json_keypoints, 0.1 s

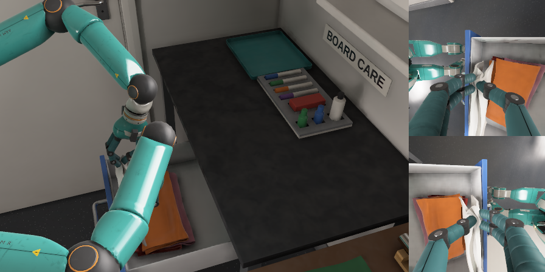R 467 -131 841, -35 0 -94, -94 -1 35, 3, tips 0 -9 143, 12 11 146, -12 10 146. L 469 60 834, -35 0 -94, 94 1 -35, 0, tips 0 7 143, 12 -10 145, -12 -10 146. Base. Camera 464 -734 1622, 21 70 -68, 95 -30 -1
{"right": {"points": [508.8, -131.3, 953.7, 477.9, -131.0, 837.2, 456.8, -131.3, 845.0], "thumb": [0.0, -8.9, 143.3], "index": [11.5, 11.0, 146.1], "middle": [-11.5, 10.4, 145.5]}, "left": {"points": [511.1, 59.6, 946.0, 478.0, 59.8, 830.2, 459.2, 59.7, 837.4], "thumb": [0.0, 7.2, 142.7], "index": [11.5, -9.8, 145.4], "middle": [-11.5, -10.1, 145.8]}, "base": [0.0, 0.0, 0.000]}

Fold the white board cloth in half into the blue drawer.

{"right": {"points": [508.8, -131.3, 953.9, 476.7, -131.1, 837.9, 457.9, -131.3, 844.8], "thumb": [0.0, 8.9, 133.5], "index": [11.5, -4.4, 139.0], "middle": [-11.5, -4.9, 138.3]}, "left": {"points": [511.1, 59.8, 946.2, 478.0, 59.9, 830.5, 459.3, 59.8, 837.5], "thumb": [0.0, -8.8, 133.8], "index": [11.5, 4.2, 139.1], "middle": [-11.5, 4.6, 139.0]}, "base": [0.1, 0.0, 0.000]}
